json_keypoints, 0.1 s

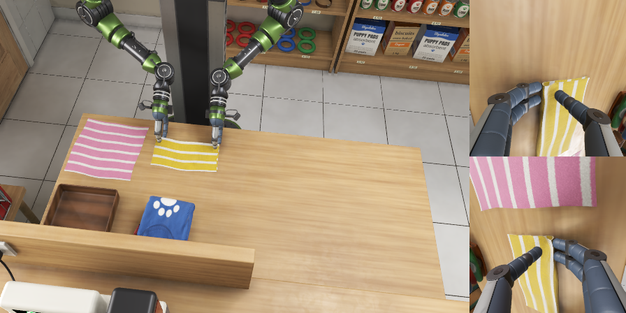R 326 -73 27, 44 -1 -90, -90 1 -44, 16, tips 0 -17 145, 12 16 147, -12 16 147. L 327 141 26, 44 1 -90, 90 0 44, 20, tips 0 19 146, 12 -18 147, -12 -18 147. Base. Camera 1273 261 1356, -56 -3 -83, -10 99 4
{"right": {"points": [273.5, -71.7, 135.0, 342.5, -73.1, 35.2, 310.0, -72.7, 19.3], "thumb": [0.0, -17.2, 145.4], "index": [11.5, 16.2, 146.6], "middle": [-11.5, 16.0, 146.7]}, "left": {"points": [274.1, 139.6, 134.0, 344.6, 140.6, 34.9, 308.4, 140.6, 17.3], "thumb": [0.0, 19.3, 145.8], "index": [11.5, -18.1, 147.1], "middle": [-11.5, -17.9, 146.9]}, "base": [0.0, 0.0, 0.000]}

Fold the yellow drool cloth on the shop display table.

{"right": {"points": [285.0, -71.8, 142.8, 343.3, -72.1, 35.5, 299.8, -71.7, 21.6], "thumb": [0.0, -22.3, 145.0], "index": [11.5, 20.9, 146.3], "middle": [-11.5, 21.2, 146.4]}, "left": {"points": [286.0, 139.3, 142.3, 345.6, 139.0, 35.5, 300.9, 139.3, 20.9], "thumb": [0.0, 22.6, 145.8], "index": [11.5, -21.4, 146.9], "middle": [-11.5, -21.4, 146.7]}, "base": [-0.1, -0.1, 0.000]}
